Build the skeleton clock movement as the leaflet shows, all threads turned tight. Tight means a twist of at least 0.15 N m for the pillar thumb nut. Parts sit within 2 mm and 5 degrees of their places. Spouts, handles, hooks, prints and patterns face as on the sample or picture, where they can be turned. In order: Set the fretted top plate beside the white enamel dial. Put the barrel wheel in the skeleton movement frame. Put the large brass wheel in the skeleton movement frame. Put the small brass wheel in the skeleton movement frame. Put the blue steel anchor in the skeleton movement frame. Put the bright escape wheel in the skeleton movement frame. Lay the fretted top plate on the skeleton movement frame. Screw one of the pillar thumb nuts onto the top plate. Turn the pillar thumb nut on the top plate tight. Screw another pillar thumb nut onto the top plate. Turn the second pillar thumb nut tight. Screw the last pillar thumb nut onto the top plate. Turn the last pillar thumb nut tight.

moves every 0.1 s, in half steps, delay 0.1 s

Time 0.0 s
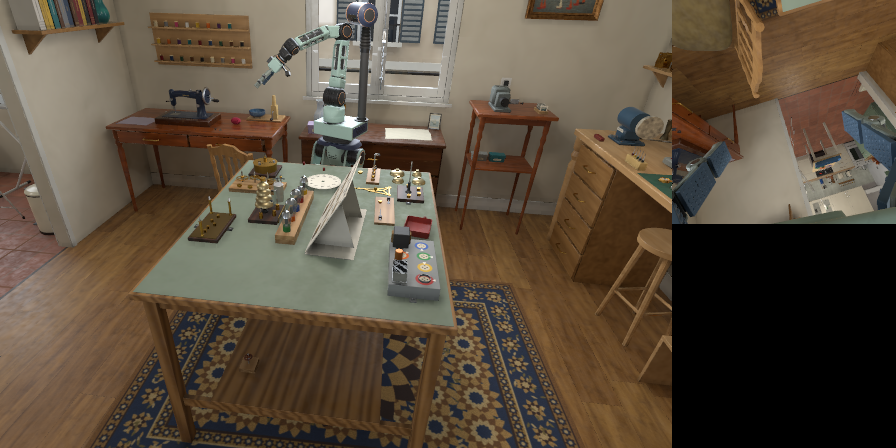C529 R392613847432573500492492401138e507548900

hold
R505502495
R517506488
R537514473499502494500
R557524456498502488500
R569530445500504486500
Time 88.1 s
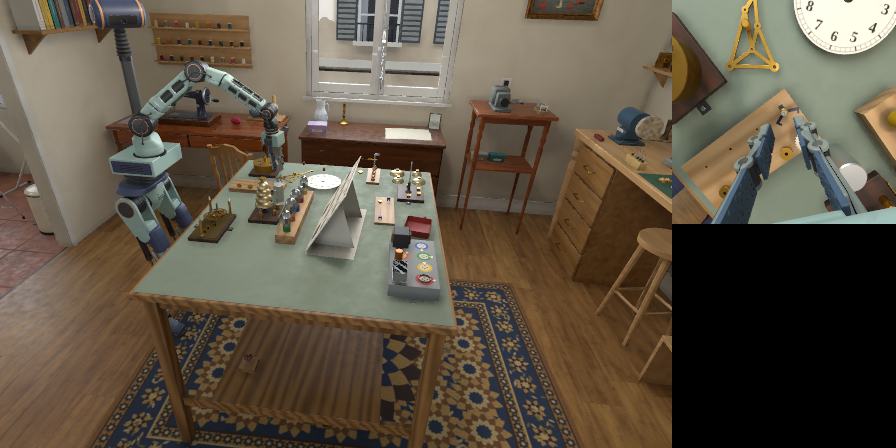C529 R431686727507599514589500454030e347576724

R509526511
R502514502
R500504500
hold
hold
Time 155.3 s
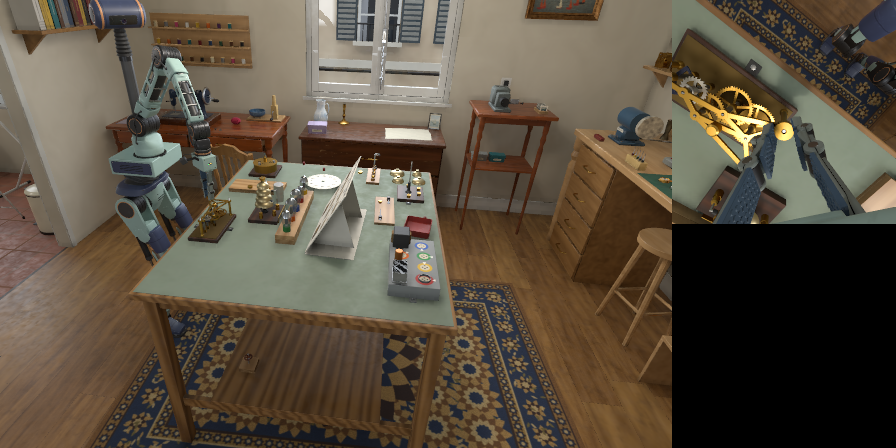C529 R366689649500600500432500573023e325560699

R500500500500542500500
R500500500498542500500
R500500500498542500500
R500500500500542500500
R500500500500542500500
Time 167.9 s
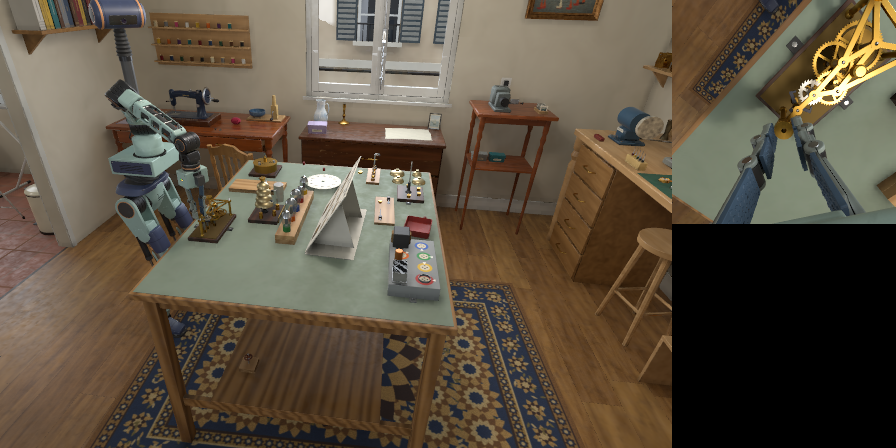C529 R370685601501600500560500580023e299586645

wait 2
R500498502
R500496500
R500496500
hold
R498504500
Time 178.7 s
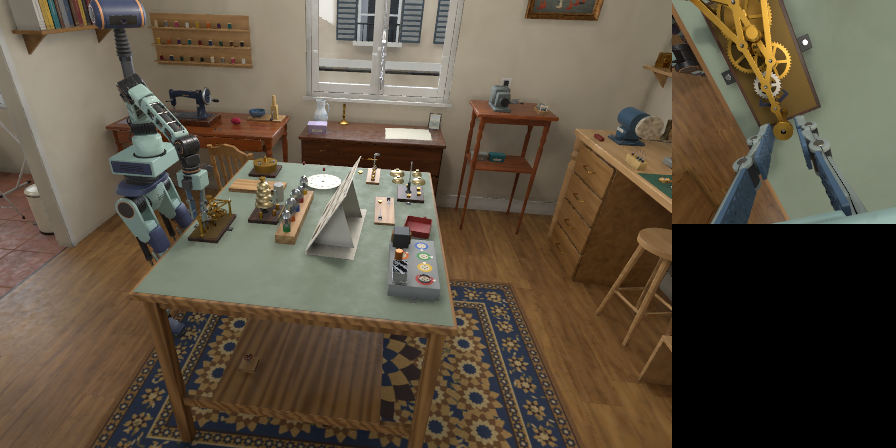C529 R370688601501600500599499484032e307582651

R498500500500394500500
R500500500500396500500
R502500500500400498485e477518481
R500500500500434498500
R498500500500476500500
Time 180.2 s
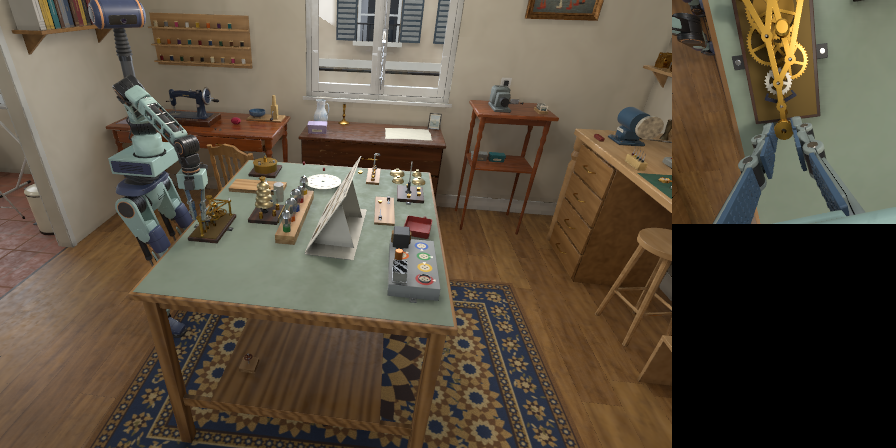C529 R369688601501600500600499491022e305582649

R502500502502608502500
R502500502502606502500
R502500502500606500500
R502500502500606500500
R502500500500604502500
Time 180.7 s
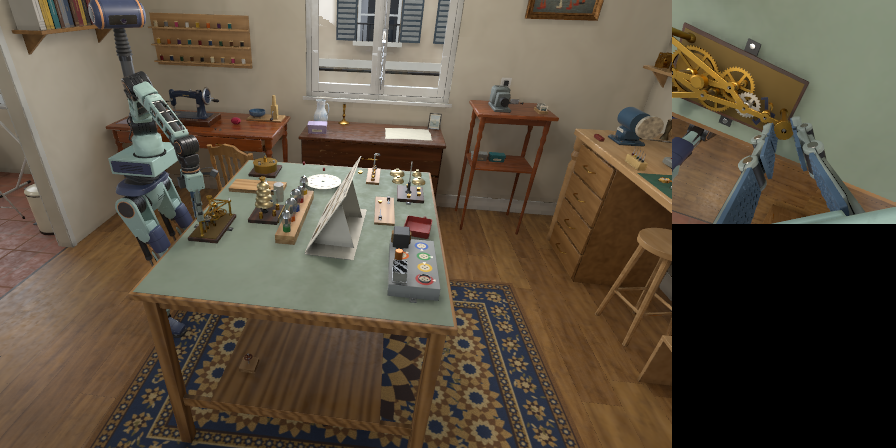C529 R369688601501600500546500411022e311579654

R502500500500606502500
R502500500500606500500
R502500500500604500500
R502500500500608500500
R502500500500606500500
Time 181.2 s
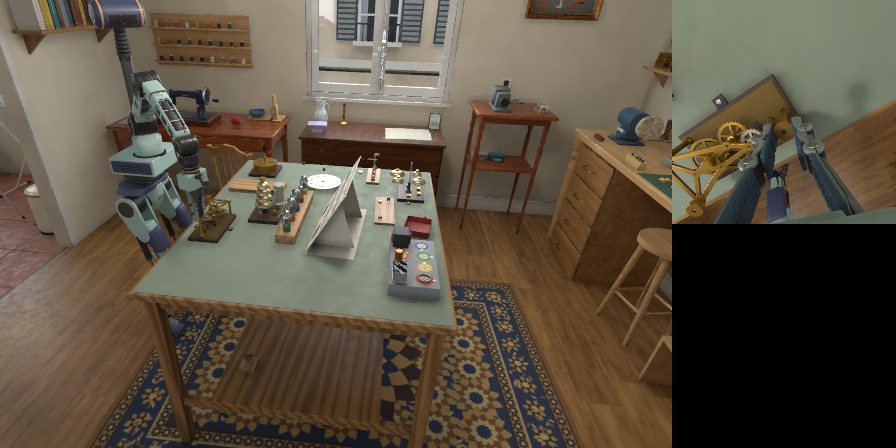C529 R369688601501600500450501414022e318578660

R502500500500604500500e518502514
R502500500500604500500
R502500500500606500500
R502500500502604500500
R502500500502606500500
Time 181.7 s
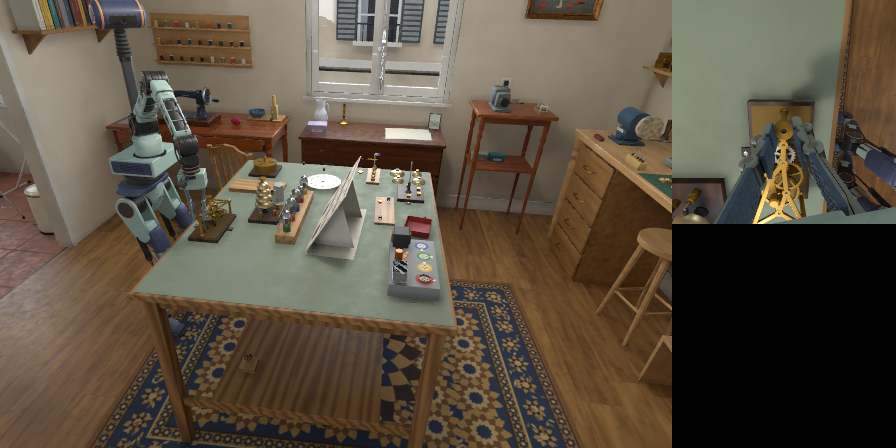C529 R370688601501600500400501495022e323578664

R502500500500608500500
R502500500500606502500
R502500500500606502500
R502500500500604502500
R502500500500608500500
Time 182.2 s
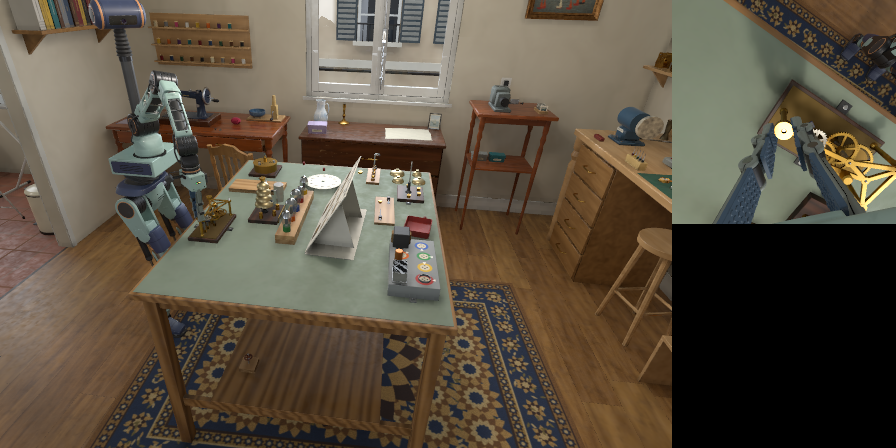C529 R370688601501600501442500581022e330579669

R502500500500608500500
R502500500500606502500
R502500500500606502500
R500500500500606500500
R500500500500606500500
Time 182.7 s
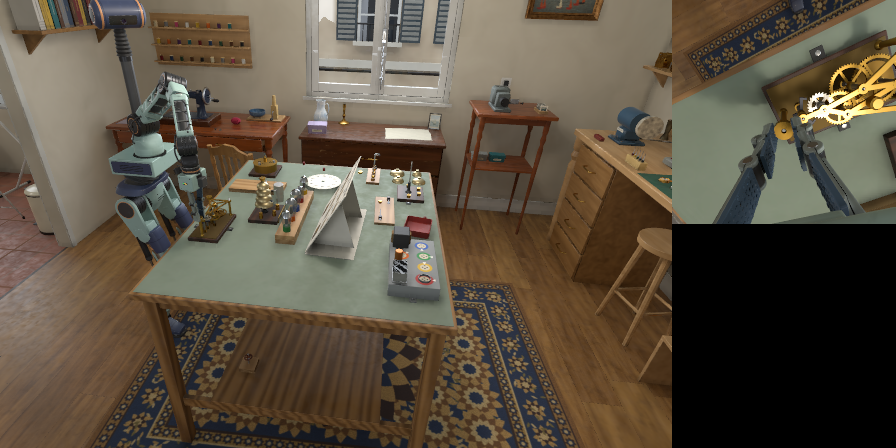C529 R370688601501600501538499593022e337582674

R502500500500606500500e518510512
R502498502500598502500
R502498502500560500500
R502498502500522500500
hold
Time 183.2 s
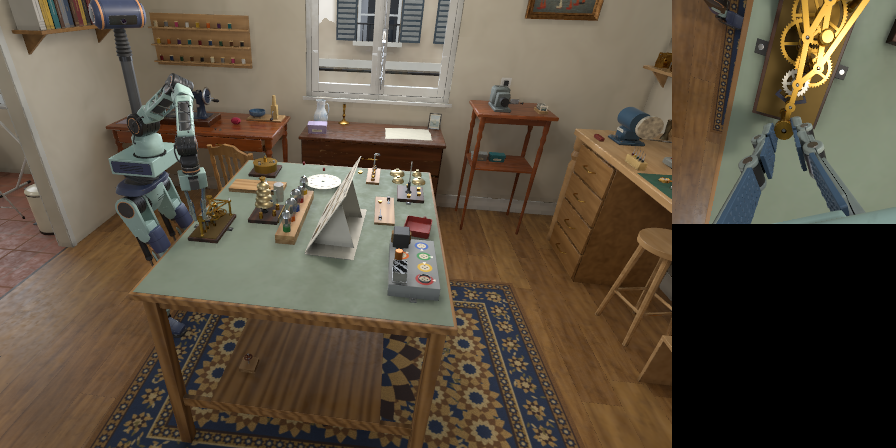C529 R370688601501600500592499539022e341585677

hold
R502498502500498500510
hold
hold
hold
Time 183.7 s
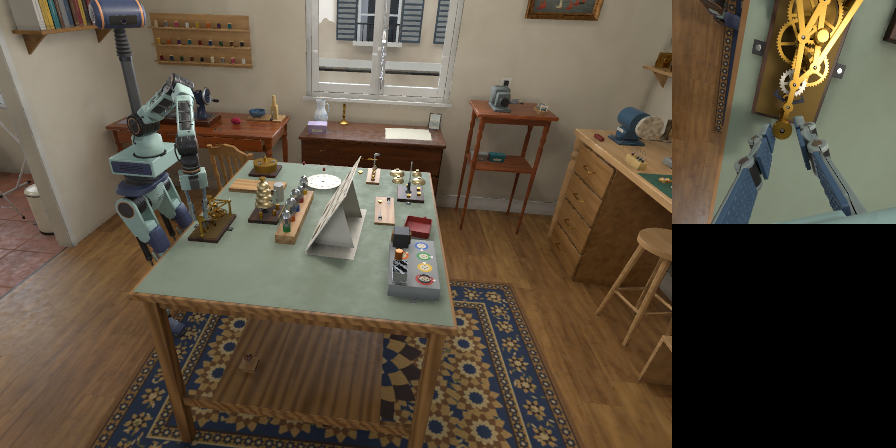C529 R370688601501600500592499539032e341585678

R498502498500492500500
R498502498500454500500
R498500500500414500500
R498500500500398500500
R500500500500392500500
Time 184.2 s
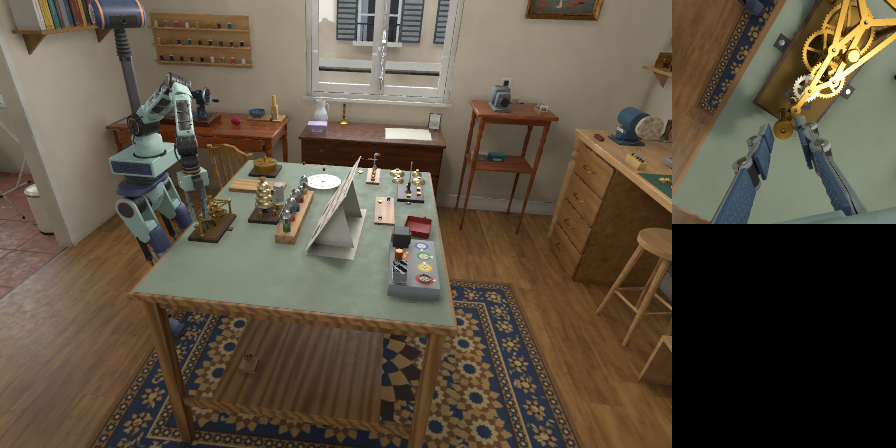C529 R370688601501600500566499575032e339583676

R500500500500392500500
R500500500500392500500
R500500500500392498500
R500500500500392498500
R500500500500394500500
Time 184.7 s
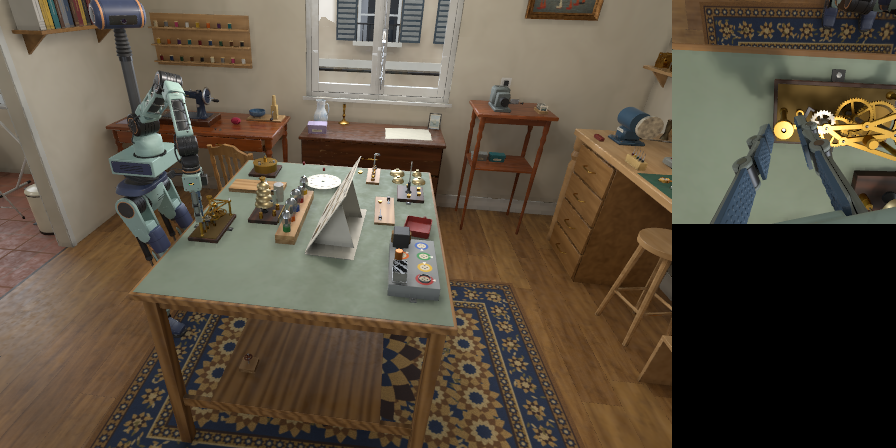C529 R370688601501600500471500596032e333580671

R500500500500394500500
R500500500500394500500
R500500500500394500500
R500500500500392498500
R500500500500392498500
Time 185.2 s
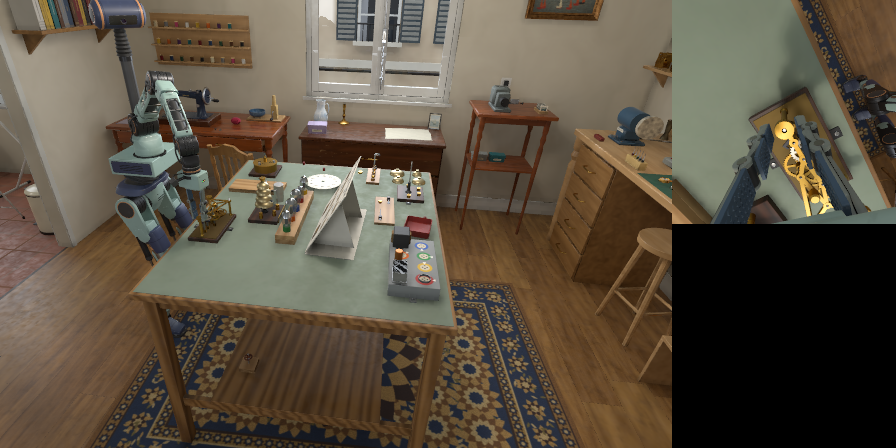C529 R370688601501600500403501526032e327579667

R498500500500394500500
R500500500500394500500
R500500500500394500500
R500500500500392500500
R500502500500394500500
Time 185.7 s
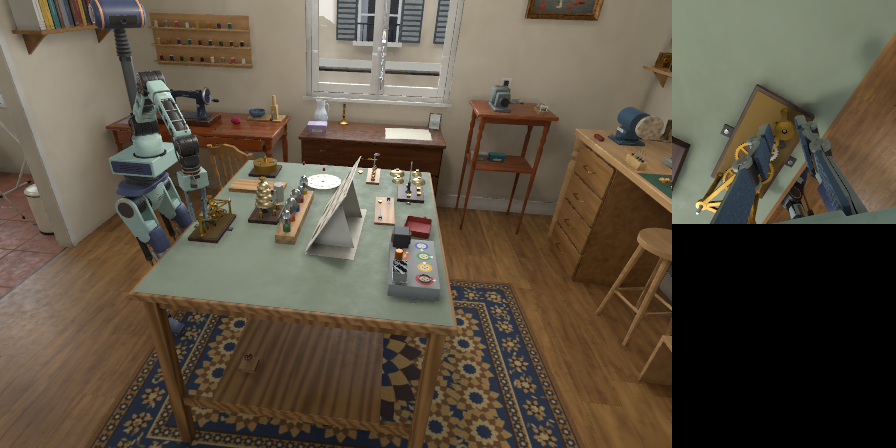C529 R370688601501600500426501432032e321578662

R500502500500390498500
R500500500500392498500
R500498500500392500500
R500500500500394500500
R500500500500394500500
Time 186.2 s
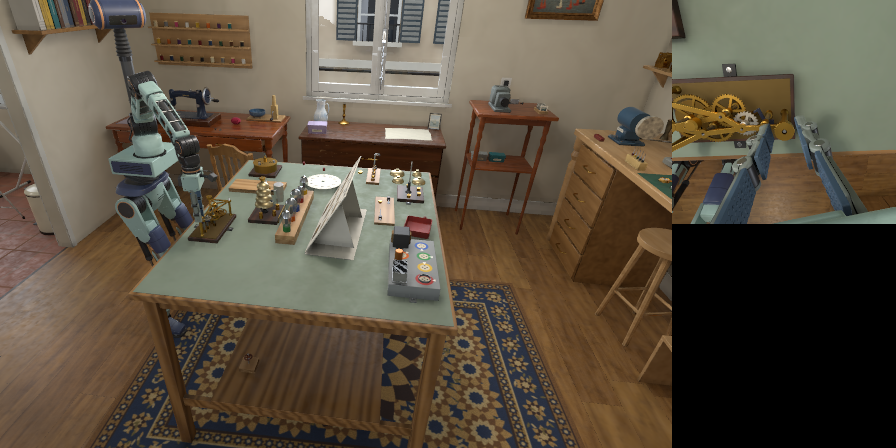C529 R370688601501600501519500402032e315579657

R500500500500392498500
R500502500500394498500
R500502500500394500500
R500500500498394500500
R500500500500392498500e473512477
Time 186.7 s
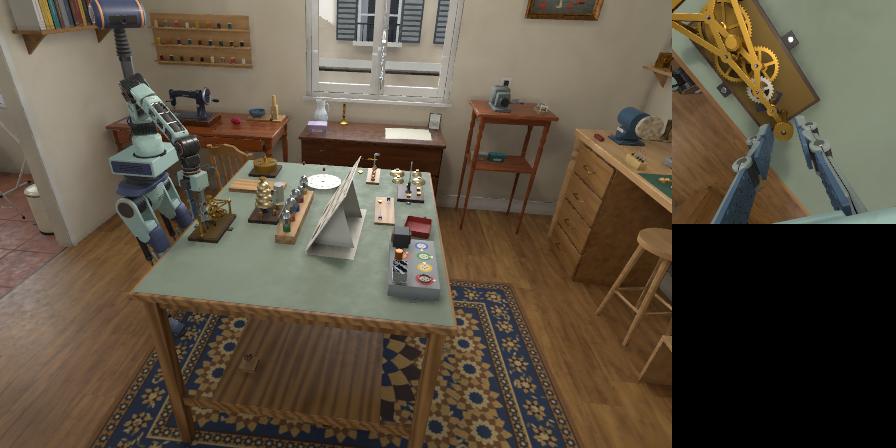C529 R370688601500600500593500464032e309581652

R500500500500392498500
R500500498500394498500
R500500502500400500480
R500500500500436500500
hold
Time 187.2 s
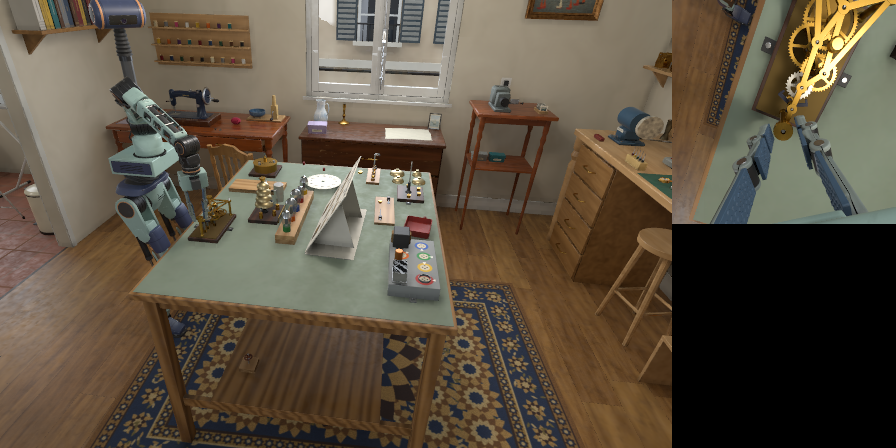C529 R370688601501600501583499556030e303584647

R500500500500498500500
hold
hold
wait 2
R500500502500544500500
R500500502500586500500
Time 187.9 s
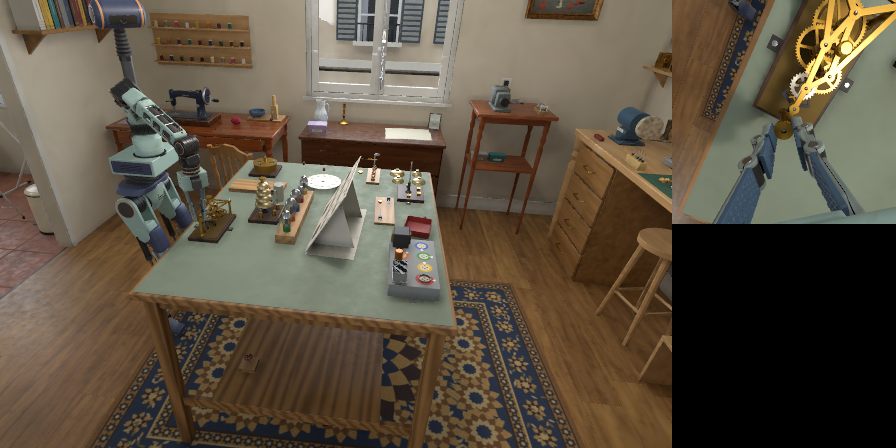C529 R370688601501600500583499555023e302585647

R502500502500602500500
R502500502500604502500
R502500502502602502500
R502500502500602500500
R502500502500604500500e518492516
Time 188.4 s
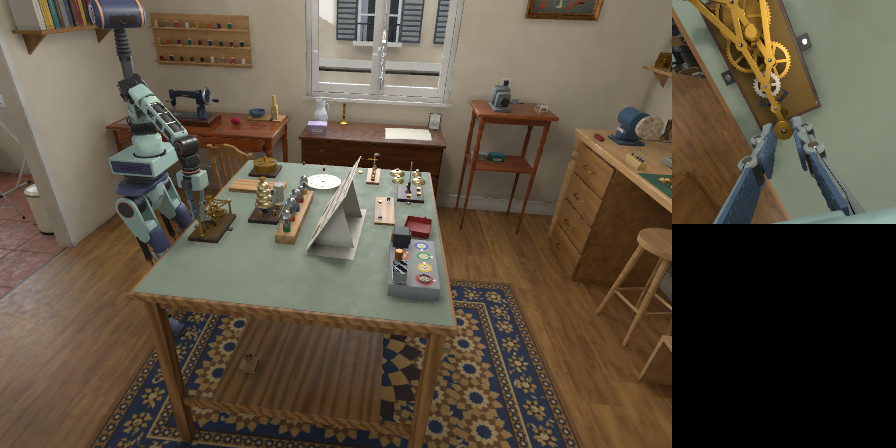C529 R369688601501600501593499463023e308581651

R502500502500604500500
R502500498500604500500
R500500498500604500500
R500500500500604502500
R500500500502604502500
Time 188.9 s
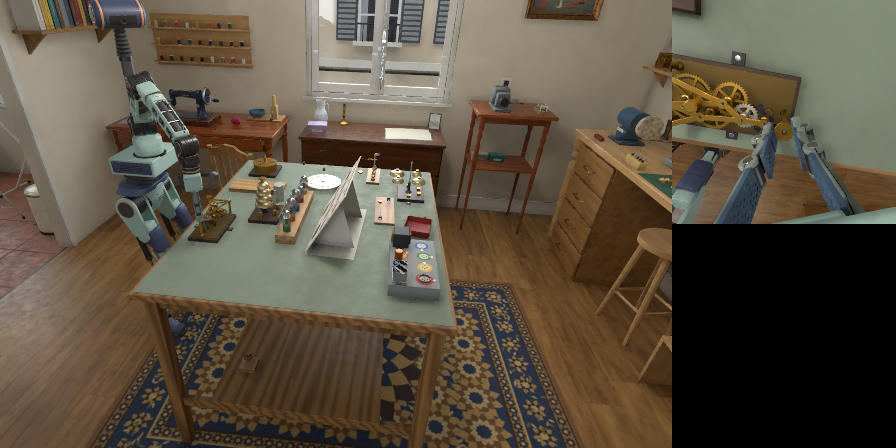C529 R370688601501600500522500402022e313579656

R500500500502604500500
R500500500500604500500
R500500500500604502500
R500500502502604502500
R500500502502602502500
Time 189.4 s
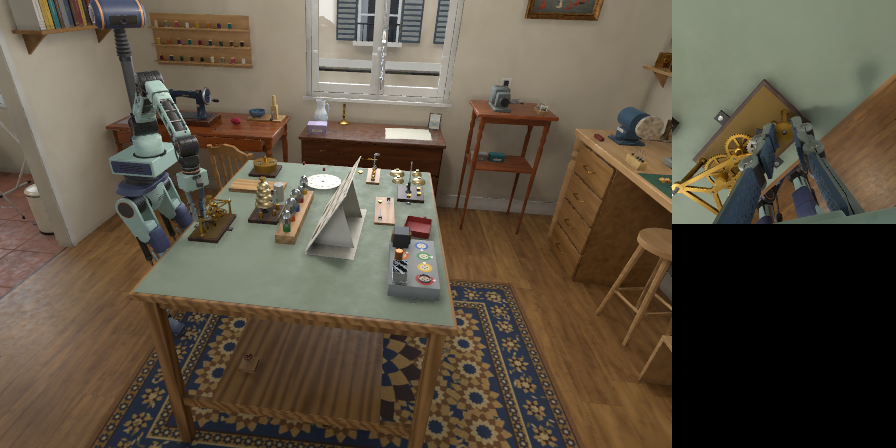C529 R370688601501600500430501428022e320578661

R500500502500602500500
R500500502500602500500e518500514
R500500502500604500500
R502500502502604500500
R502500502502602500500
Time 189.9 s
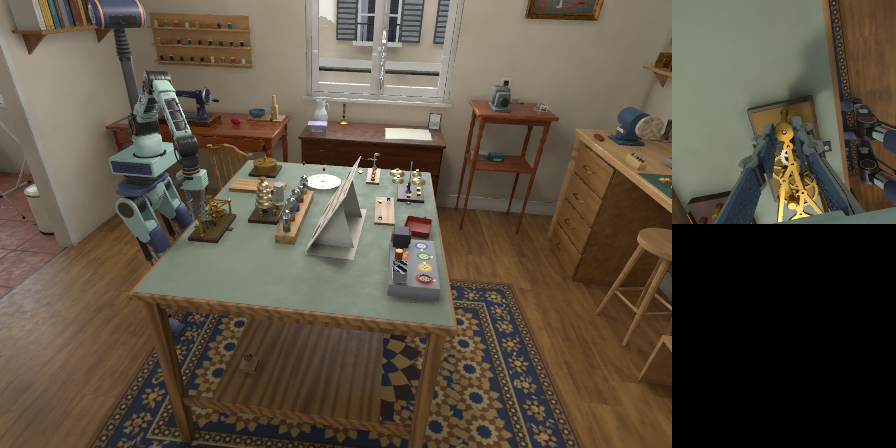C529 R370689601501600500402501517022e325578666

R502500502502602502500
R502500502500598502500
R502500502500578500500
R502500502500556500500
R504500501500544500500
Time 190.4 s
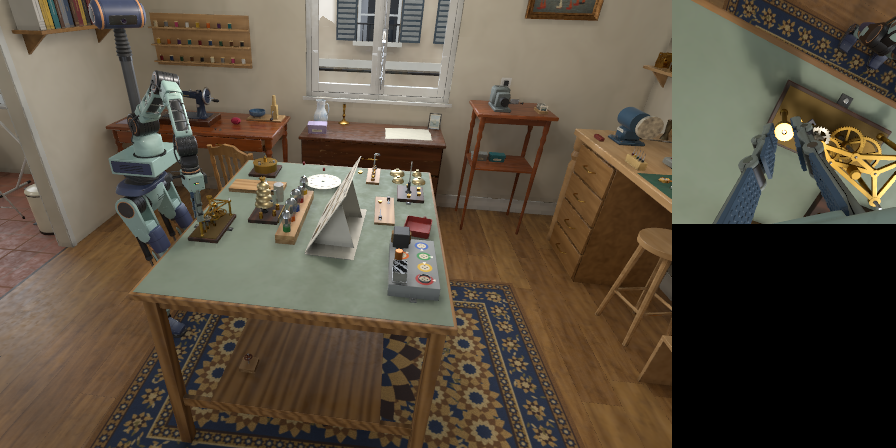C529 R369689601501600500448500585022e331580670

R504500501500542500500
R504500501500544500500
R504500501500544500500
R504500501500542500500
R504500499500542500500
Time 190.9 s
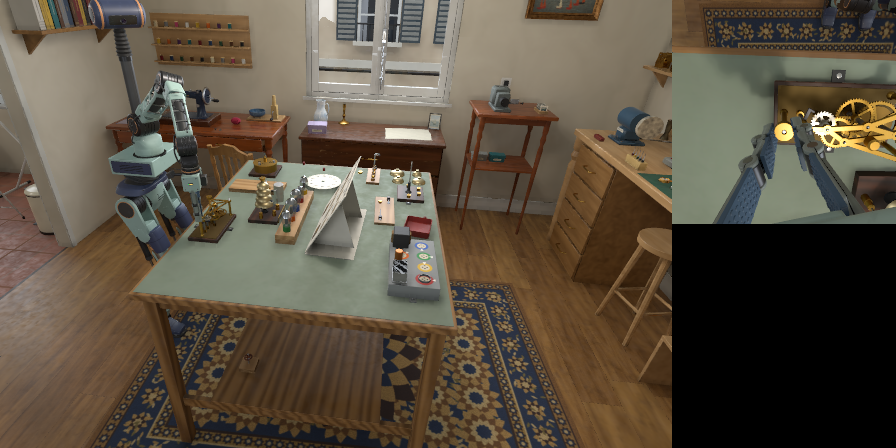C529 R369689601501600500487500599022e334581672

R504500499500542500500
R504500499500542500500
R504500499500542500500
R504500499500542500500
R504500499500542500500
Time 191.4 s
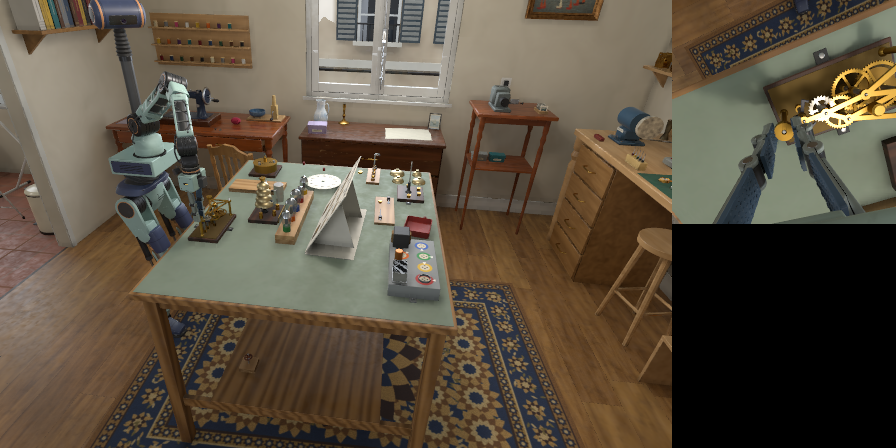C529 R369689601501600500527500596022e337582674

R504500499500542500500
R504500499500532498500
R500500500500490500500
hold
hold
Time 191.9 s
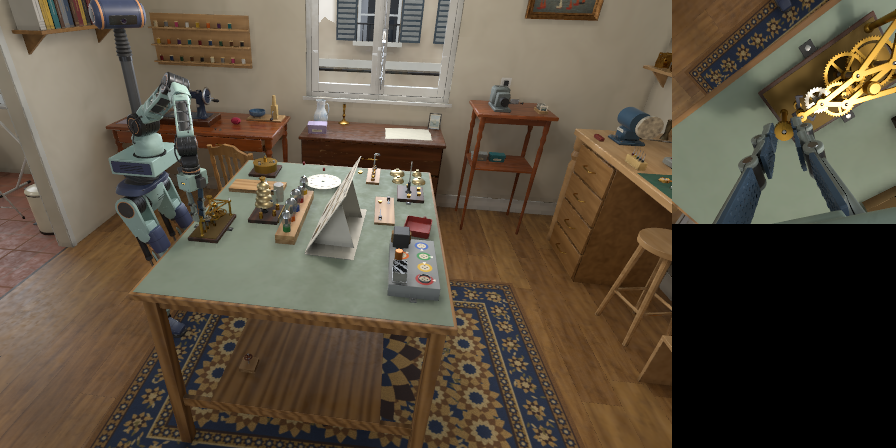C529 R369689601500600500542500591022e338583675

hold
hold
R500500500500498500511
hold
hold
R500500500500498500500
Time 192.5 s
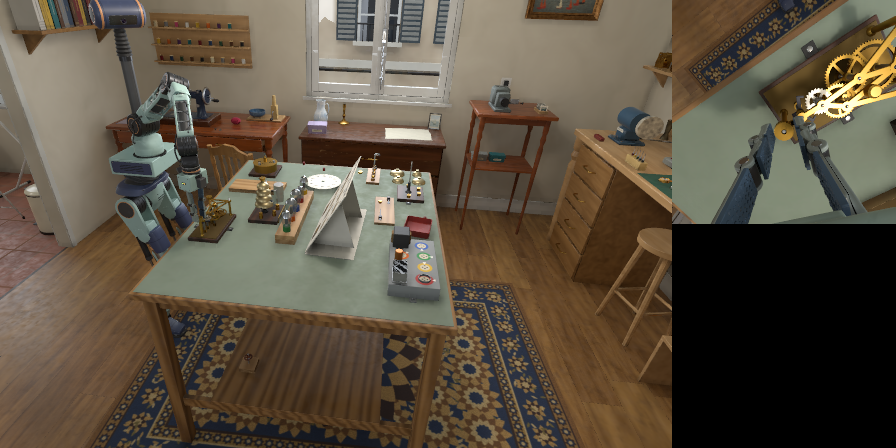C529 R370689601500600500541500591033e338583675

hold
hold
R500488502
R501474506500498500506
R505464522500490500500
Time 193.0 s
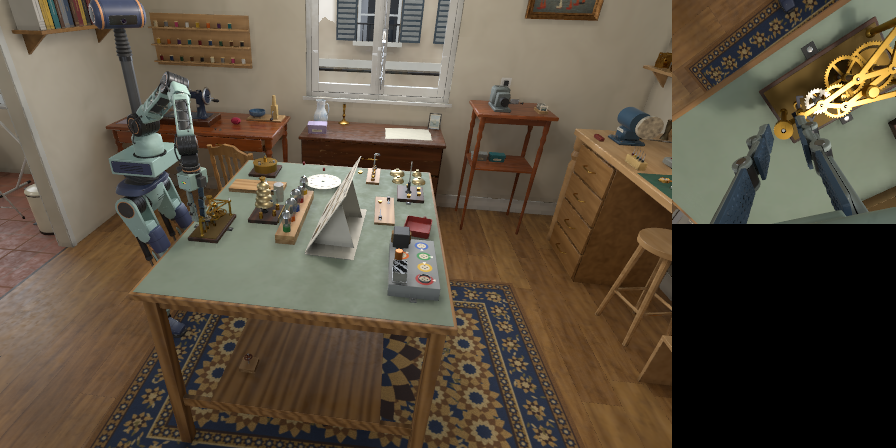C529 R370687602500600500540500591033e338582675

R509462539500478500500
R513474555500460500500
R516490564500448500500
R520500574500444502500
R520504578502444502500
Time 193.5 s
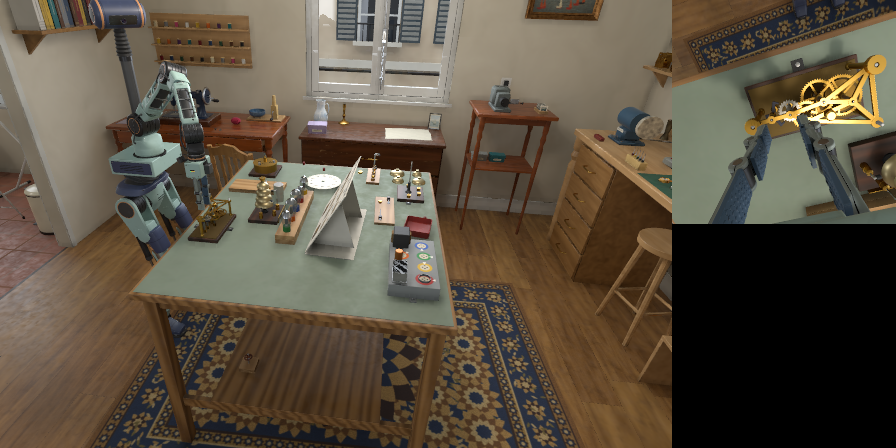C529 R373681615501600500509500600039e335573683

R519506580502444500500
R518506578502444500500
R521504580500444500500
R521506580500444500500
R520506578500444500500
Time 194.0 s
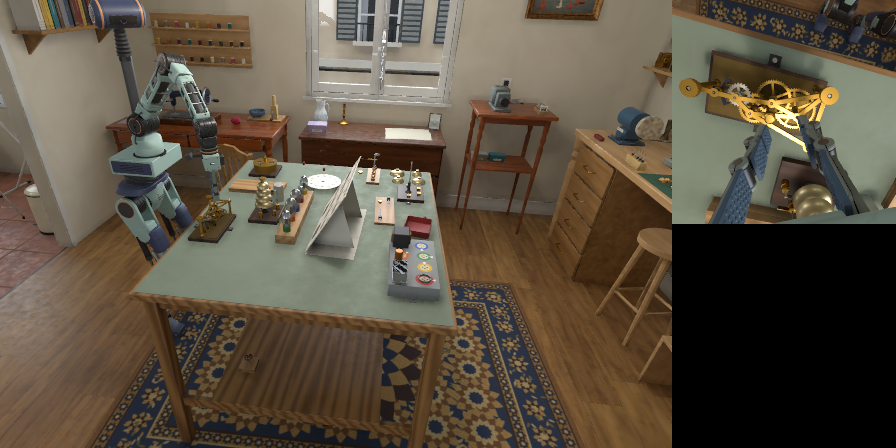C529 R378682637500600500456500590039e331566693

R520506576502444502500
R522506576502444502500
R521506572500444500500
R521506570500444500500
R521506568502444500500
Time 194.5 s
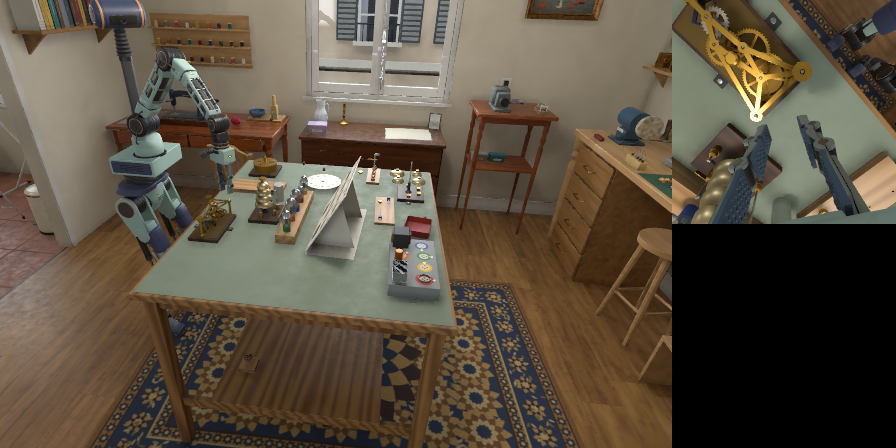C529 R384684657500600500416500555039e329562700

R523508566502444500500
R524508563502444500500
R527510569500444500500
R532512574500446500500
R539514582500446500500
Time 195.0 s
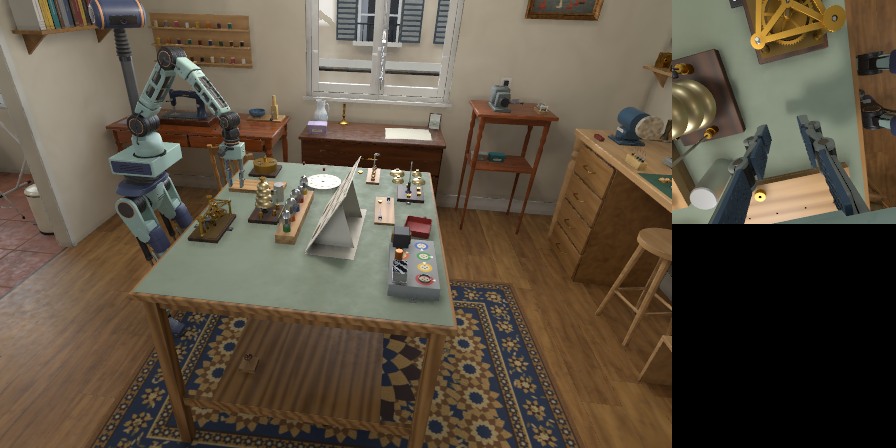C529 R391686676500600500400500504039e329561705

R545516581502444500500
R549518578502444500500
R548518572500444500500
R549518568500444500500
R548518562502446500500
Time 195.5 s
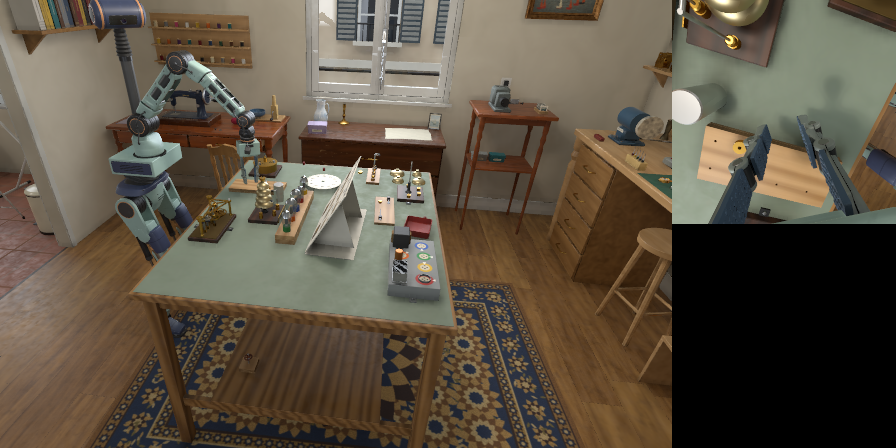C529 R404691697499600499412499452039e336565709

R548520556502444500500
R545522553502446498500
R538528547502454498500
R529532539500466498500
R519532524500482498500
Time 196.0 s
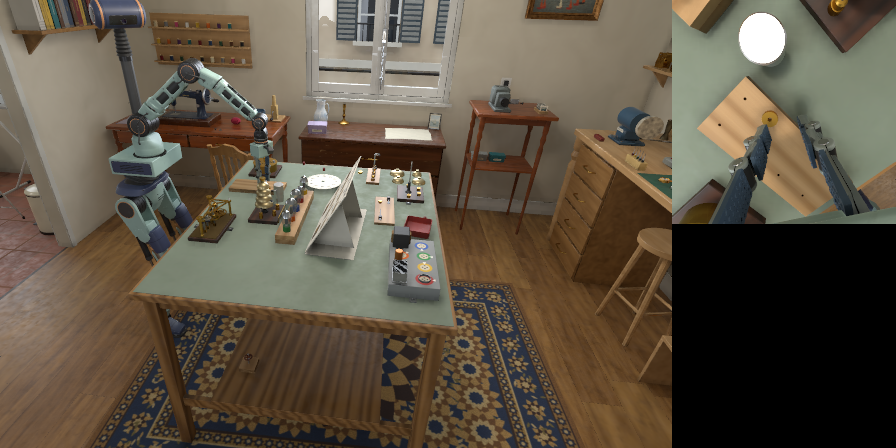C529 R415697712499600500444500417039e345574712

R509528511
R502518502
R500506500500500500500
hold
hold
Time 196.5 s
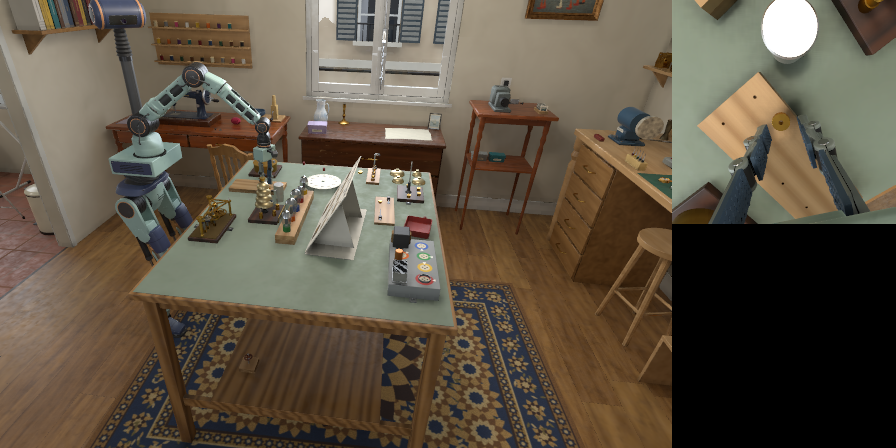C529 R417702714500600500449500414039e348578713

R502500500
R508502499502502500500
R510504497
R508504497500502500500
R504506499
R500508500
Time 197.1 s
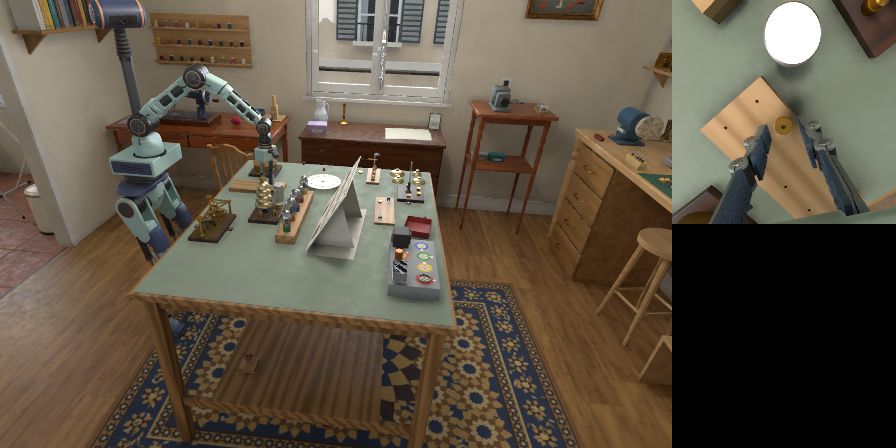C529 R419703714500600500448500415039e349579712

R500510500
R500510500
R500508500
R500508500
R500508500
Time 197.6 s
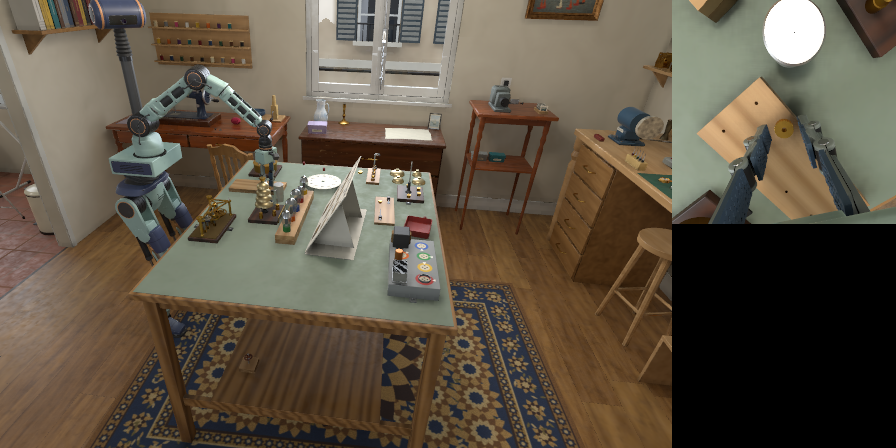C529 R419705714500600500448500415039e350581712

R500506500
hold
hold
R500500500500500500461
hold
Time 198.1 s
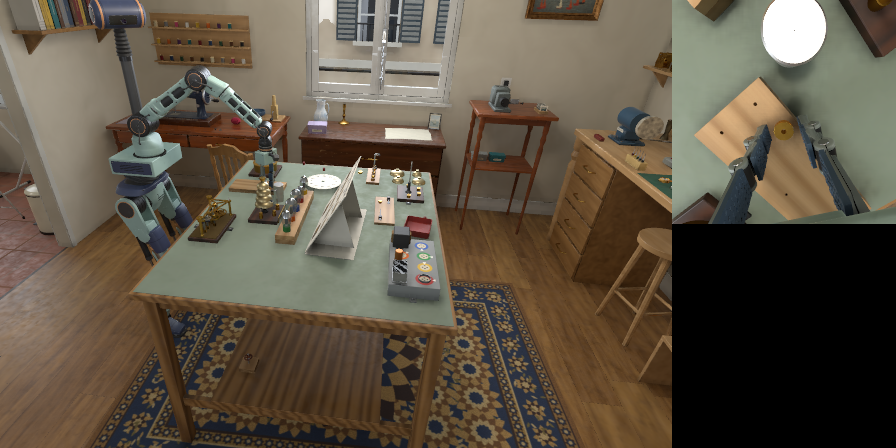C529 R419706714500600500448500415039e351581712

hold
hold
hold
R500490500
R500476498
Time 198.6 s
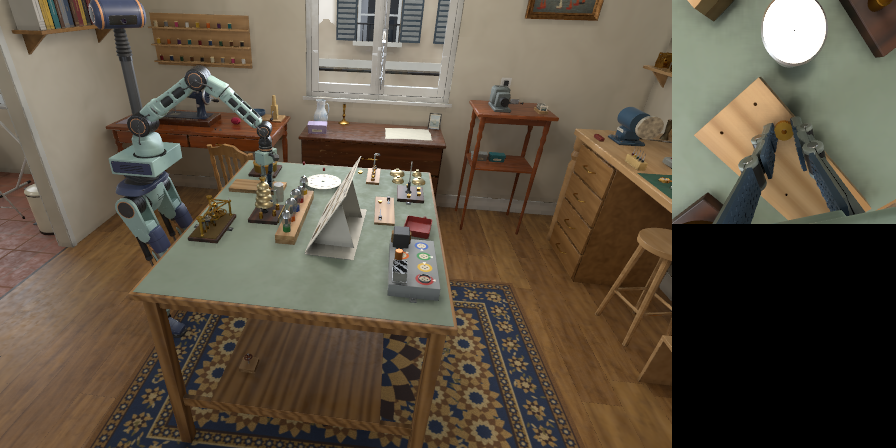C529 R419706714500600500448500415022e351581712

R491458491500492500500e480474484
R479446479500478500500
R472450467500454500500
R467462464502428502500
R462472457500416502500
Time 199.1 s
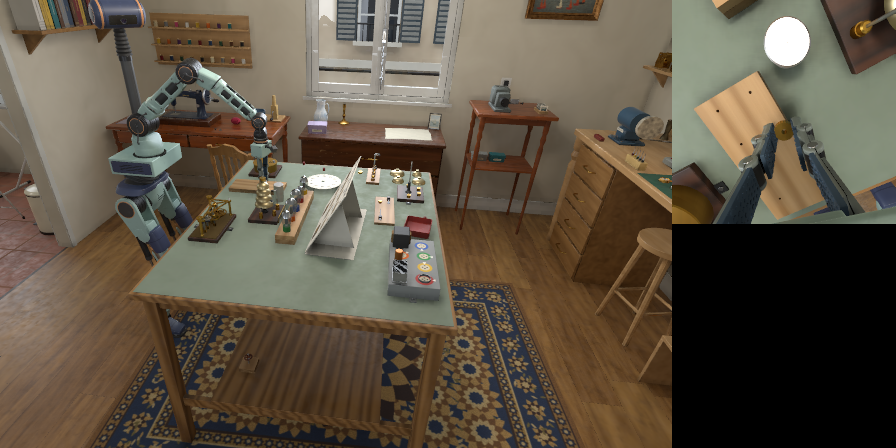C529 R414695709501600500471500404022e344573708

R457476449500410500500
R453476448500410500500
R455478447500412502500
R459480447500412502500
R463482446500410502500
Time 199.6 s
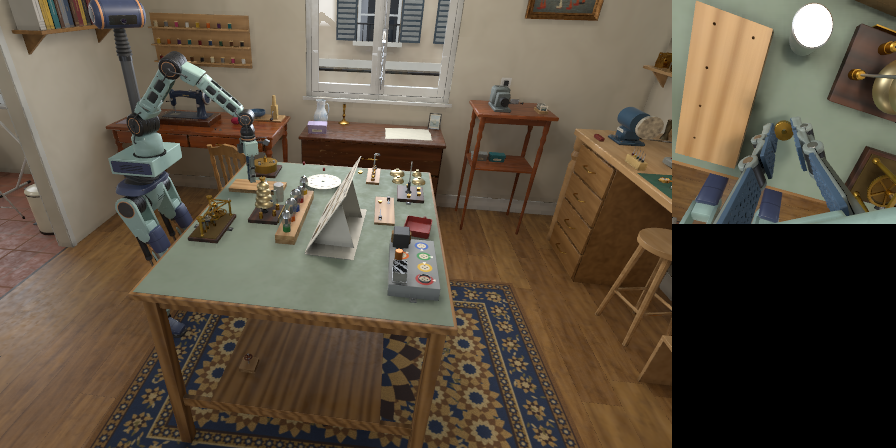C529 R402688695500600500552500415022e333566695

R464482444500410502500
R468482440500410502500
R474484437500412500500
R478484436500412500500
R481486434500410500500
